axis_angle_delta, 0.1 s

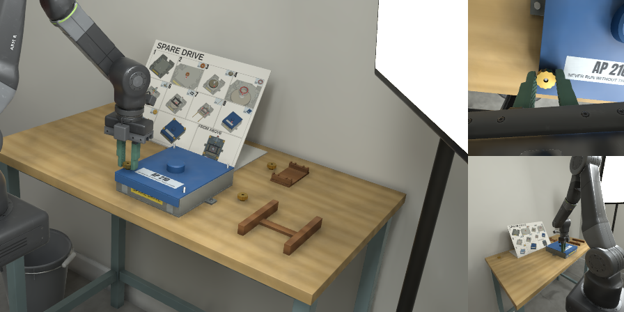R 379 -171 70, 0 1 -100, 20 -98 -1, 26. Base. Camera -645 -1076 716, 79 46 -41, 54 -84 9

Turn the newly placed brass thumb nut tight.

position: 0.0 0.0 0.0; rotation: 0.23 0.57 0.79 0.1; gripper: 4.1
base: 0.0 0.0 0.0
